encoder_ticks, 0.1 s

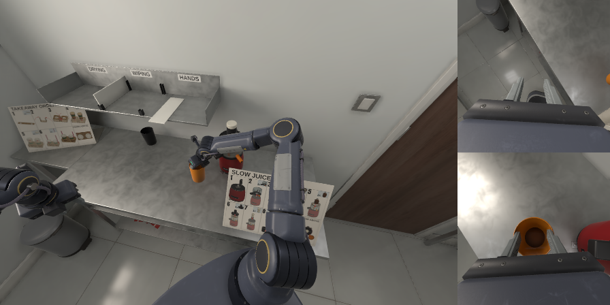R joints 29 58 45 91 98 -40 37, 616 -160 929, 43 18 -88, 27 -96 -6, 54. L joints 44 25 55 100 125 -59 41, 508 290 1092, 31 6 -95, 20 -98 0, 42. Torso joints 587. Base. Head -29 46. Camera 44 -38 1602, 61 -33 -72, -48 -88 0
2381,2708,2560,3081,3160,1597,2474,54,2552,2333,2676,3188,3475,1379,2511,42,587,0,0,2048,1723,2570

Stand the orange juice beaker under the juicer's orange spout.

2473,2727,2640,3084,3292,1581,2295,64,2551,2333,2676,3188,3474,1379,2511,42,587,0,0,2048,1723,2570
